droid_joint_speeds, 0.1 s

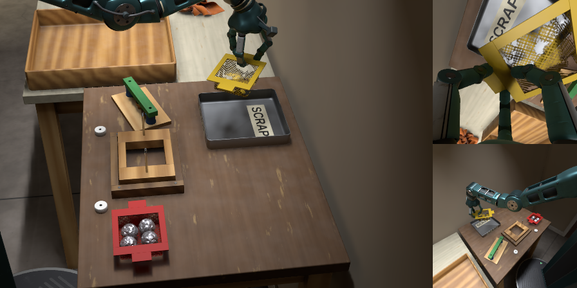R joints 22 50 51 -15 -63 -158, 638 -258 172, 0 -1 -100, -73 68 -1, 36, tips 0 -28 152, 17 10 152, -27 15 151. Torso joints 796. Base. Camera -530 -1066 1061, 61 47 -64, 62 -78 2

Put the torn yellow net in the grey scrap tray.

[0.02, -0.10, -0.26, -0.04, 0.35, 0.08, 0.86, 0.000, 0.010, -0.010, -0.020, -0.020, -0.020, 0.020, -0.020, -0.020, 0.000, 0.000, 0.000, 0.00]
